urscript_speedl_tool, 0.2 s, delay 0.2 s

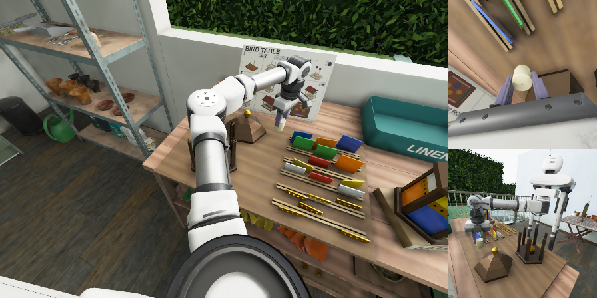R 237 483 577, 0 100 0, -73 0 -69, 36. Base. Camera 576, 0 75 66, 100 0 0

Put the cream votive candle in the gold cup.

speedl(in_tool([-0.030, 0.119, -0.185, 0.00, 0.00, 0.00]), a=5)
rq_move(193)
set_base([0.000, 0.000, 0.00])
